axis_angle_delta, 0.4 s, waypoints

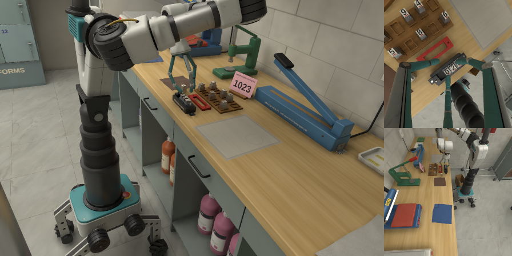R 377 -92 938, 12 -32 -94, -94 -33 -1, 50, tips 0 -32 200, 26 15 199, -28 16 200. Base. Camera -201 -948 1424, 49 68 -55, 84 -54 8

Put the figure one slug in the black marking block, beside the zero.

position: 4.7 10.0 -0.5; rotation: 0.73 -0.55 -0.41 27.0; gripper: 5.1; thumb: 0.0 0.0 0.0; index: 0.2 0.0 0.0; middle: -0.1 0.0 0.0
base: 0.0 0.0 0.0
